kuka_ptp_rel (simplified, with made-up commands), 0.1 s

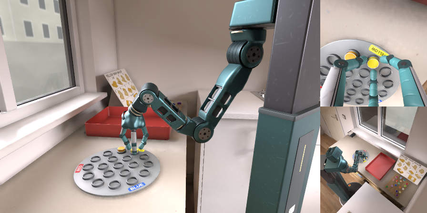R joints -69 24 111 -24 -101 -154, 275 392 852, 0 0 -100, -86 -51 0, 37, tips 0 -27 152, 23 13 153, -23 13 152. Torso joints 582. Base. Camera -394 735 1239, 79 -55 -27, -58 -82 -1

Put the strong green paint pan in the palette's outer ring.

PTP_REL {A1 0.38, A2 1.23, A3 0.33, A4 -0.22, A5 -1.49, A6 -0.60}
GRIP(37.2)
